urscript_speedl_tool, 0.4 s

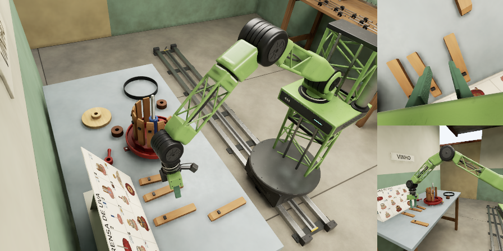R 18 954 603, 18 98 -9, 26 -14 -96, 39. Base. Camera 1819, 5 70 71, 100 -7 0

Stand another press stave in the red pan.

speedl(in_tool([-0.028, 0.106, 0.027, 0.33, 0.71, -0.24]), a=5)
rq_move(160)
set_base([0.000, 0.000, 0.000])
